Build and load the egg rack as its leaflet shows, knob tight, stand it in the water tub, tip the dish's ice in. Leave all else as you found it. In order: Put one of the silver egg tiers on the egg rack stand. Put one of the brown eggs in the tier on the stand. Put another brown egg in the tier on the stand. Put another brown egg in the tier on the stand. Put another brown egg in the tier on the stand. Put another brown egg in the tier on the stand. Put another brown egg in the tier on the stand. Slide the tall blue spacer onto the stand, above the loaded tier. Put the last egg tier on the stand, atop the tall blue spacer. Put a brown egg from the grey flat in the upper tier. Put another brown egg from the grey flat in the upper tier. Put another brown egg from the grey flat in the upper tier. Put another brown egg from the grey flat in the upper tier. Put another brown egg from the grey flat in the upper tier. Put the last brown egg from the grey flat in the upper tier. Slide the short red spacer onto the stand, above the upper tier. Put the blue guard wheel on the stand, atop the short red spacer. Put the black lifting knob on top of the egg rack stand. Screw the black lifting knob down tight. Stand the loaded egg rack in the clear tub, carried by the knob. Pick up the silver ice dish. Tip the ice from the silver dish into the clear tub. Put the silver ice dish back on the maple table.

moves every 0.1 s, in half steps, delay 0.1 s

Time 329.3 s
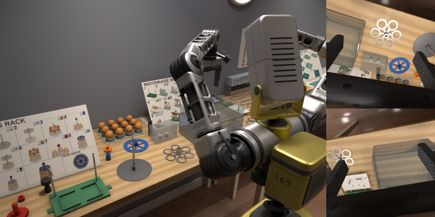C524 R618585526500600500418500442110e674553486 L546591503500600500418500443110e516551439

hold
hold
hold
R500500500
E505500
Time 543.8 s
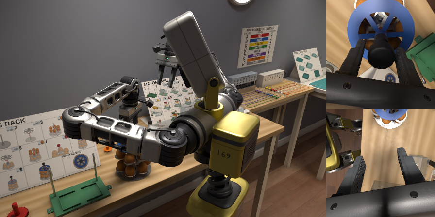C524 R500590507478594474422500563051e556577563 L465636485500600500478500402047e431589422

L500500500500394500500
L500498500500394500500
L500498500502394500500e503480494
L500500500502394500500
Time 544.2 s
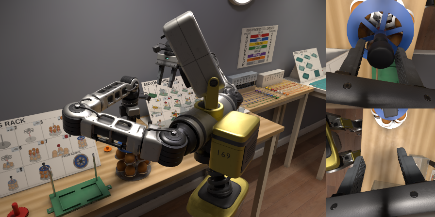C524 R500590507478594474422500563051e556577563 L465636485500600500555500416047e432586421

L500500500500394500500
L500500500500394500500
L500500500500392500500
L500500500500392500500e506478495
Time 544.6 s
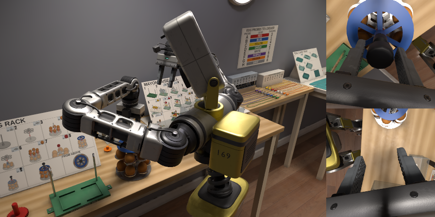C524 R500590507478594474422500563051e556577563 L465636485500600500598500482047e433583421

L500500500500394500500
L500500500500394500500
L500500500500394500500
L500500500500394500500
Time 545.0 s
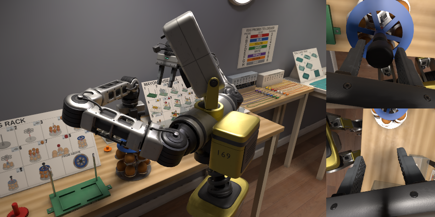C524 R500590507478594474422500563051e556578563 L465636485500600500581500558047e434579420

L500500500500394500500
L500500500500394500500e510474497
L500500500500394500500
L500500500500394500500
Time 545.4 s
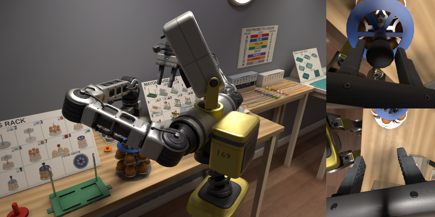C524 R500590507478594474422500563051e556578563 L465636485500600500514500599047e436574420

L500500500500394500500
L500498500500394500500
L500500500500400500500
L500500500500438500500
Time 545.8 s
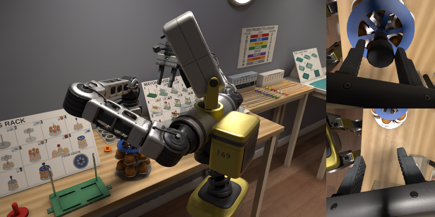C524 R500590507478594474422500563051e556578563 L465636485500600500440500580047e438570419

L500500500500478500500
hold
hold
L500500500500502500460
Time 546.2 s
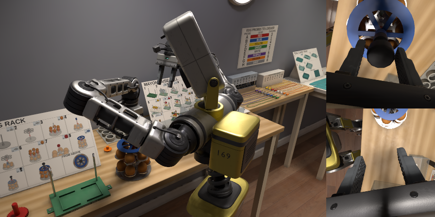C524 R500590507478594474422500563051e556578563 L465636485500600500432500574047e438569419

L500500500500500500460
L500500500500500500463
hold
L500500500500508500500
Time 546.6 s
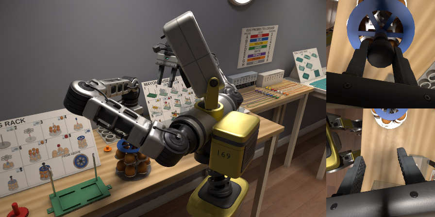C524 R500590507478594474422500563051e556578563 L465636485500600500433500574036e438569419

L500500500500544500500
L500500500500584500500e492514501
L500500500500604500500
L500500500500608500500
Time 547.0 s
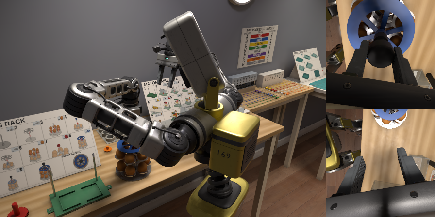C524 R500590507478594474422500563051e556577563 L465636485500600500479500598036e436572420

L500500500500606500500
L500500500500606500500
L500500502500606500500
L500500502500608500500e496514502
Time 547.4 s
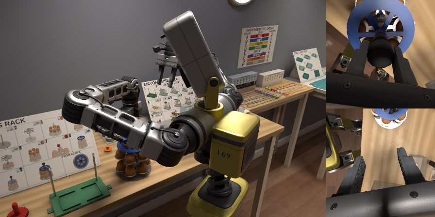C524 R500590507478594474422500563051e556577563 L465636485500600500556500583036e434578420

L500500502500608500500
L500498502500606500500
L500498502500606500500
L500498502500606500500
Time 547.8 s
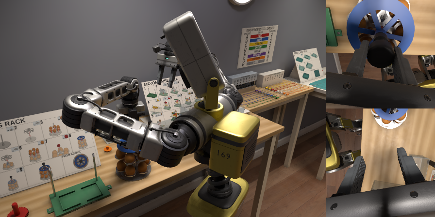C524 R500590507478594474422500563051e556578563 L465636485500600500599500517036e433581420

L500498502500606500500
L502498502500608500500e496512502
L502498502500608500500
L502498502500606500500
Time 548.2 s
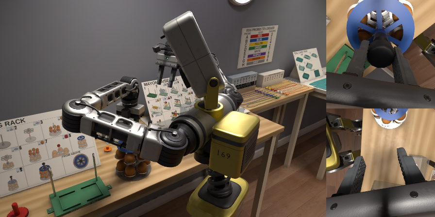C524 R500590507478594474422500563051e556577563 L464636485500600500580500440036e432585421

L502498502500606500500
L502498502500608500500
L504498502500608500500e498510502
L504498502500608498500
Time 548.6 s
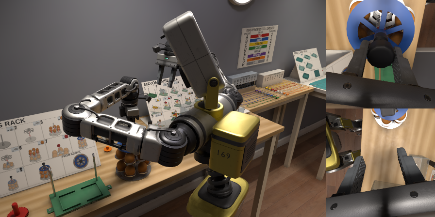C524 R500590507478594474422500563051e556578563 L464636485499600500513500401036e432588422

L504498502500608498500
L504498500500606500500
L504498500500606500500e498510502
L502498500500608500500
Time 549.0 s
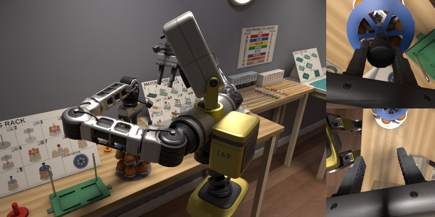C524 R500590507478594474422500563051e556577563 L464636485500600500437500422036e431592422

L502498500500608500500
L502498500498606500500
L502498498498606500500e500506504
L502498498500600500511
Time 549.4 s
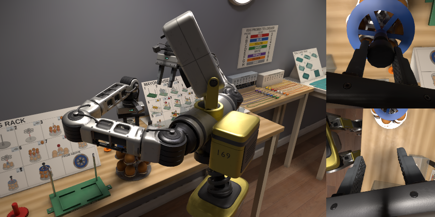C524 R500590507478594474422500563051e556578563 L465636486500600500400500491036e431594423

L502498498500562500500
L500498498500522500500
L500500500
hold
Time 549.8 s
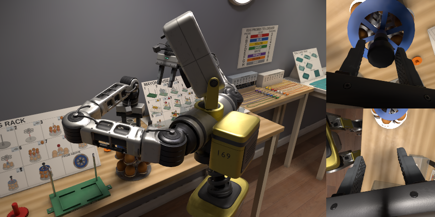C524 R500590507478594474422500563051e556578563 L465636485500600501402500519047e431595423

hold
hold
L500500500498456500500
L500500500500410500500
L500500500500394500500
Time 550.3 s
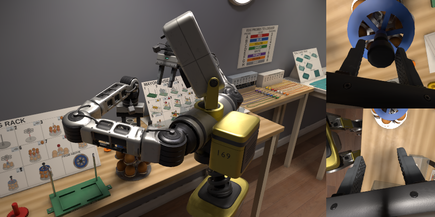C524 R500590507478594474422500563051e556578563 L465636485500600500401500486047e431594423

L500500500500394500500e502482496
L500500500500394500500
L500500500500392500500
L500500500500392500500
